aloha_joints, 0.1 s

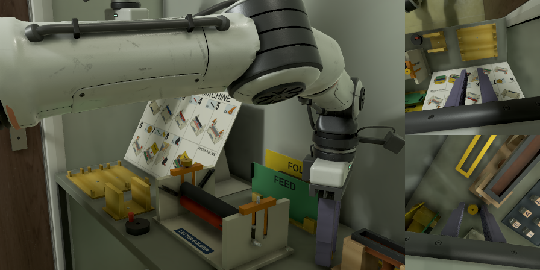R joints 96 29 -123 51 -66 71 -92, 610 -318 760, 0 0 -100, -95 -31 0, 38. L joints 111 14 -108 39 112 -98 11, 616 196 983, 0 0 -100, 21 98 0, 24. Torso joints 263. Base. Camera -12 -613 1140, 71 65 -27, 68 -74 0
[1.937, 0.240, -1.884, 0.677, 1.962, -1.714, 0.199, 0.19, 1.681, 0.511, -2.146, 0.883, -1.147, 1.240, -1.609, 0.30, 0.263, 0.000, 0.000, 0.000]

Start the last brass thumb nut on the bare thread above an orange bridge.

[1.937, 0.240, -1.884, 0.677, 1.962, -1.714, 0.199, 0.19, 1.681, 0.511, -2.146, 0.884, -1.148, 1.240, -1.609, 0.08, 0.264, 0.000, 0.000, 0.000]
